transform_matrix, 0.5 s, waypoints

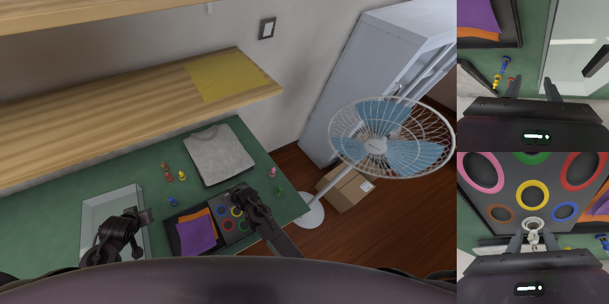R 435 -8 50, 40 24 -88, -51 86 0, 41. L 324 318 136, 44 16 -88, -34 94 0, 47. Base. Head 0 54. Camera 125 1 822, 58 0 -81, 0 -100 0
right matrix: -0.757 -0.515 0.403 0.435 -0.455 0.857 0.241 -0.008 -0.470 -0.001 -0.883 0.050; gripper: 0.041
left matrix: -0.831 -0.339 0.441 0.324 -0.300 0.941 0.158 0.318 -0.469 -0.001 -0.883 0.136; gripper: 0.047
base: 0.000 0.000 0.000
head: 0.002 0.950

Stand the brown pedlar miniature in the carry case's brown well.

right matrix: -0.785 -0.458 0.418 0.423 -0.405 0.889 0.214 -0.042 -0.470 -0.002 -0.883 0.122
left matrix: -0.855 -0.255 0.451 0.425 -0.226 0.967 0.118 0.319 -0.466 -0.001 -0.885 0.130
head: 0.004 0.951
